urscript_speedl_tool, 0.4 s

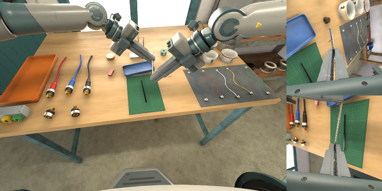R 44 344 348, -65 76 1, 76 65 -3, 4. L 35 345 468, 76 64 -1, 64 -76 -1, 5. Camera 453, 0 79 61, 100 0 0

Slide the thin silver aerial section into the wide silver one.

speedl(in_tool([0.100, -0.001, -0.001, 0.00, 0.00, 0.00]), a=5) # right
rq_move(255) # right
speedl(in_tool([0.000, 0.000, 0.000, 0.00, 0.00, 0.00]), a=5) # left
rq_move(255) # left
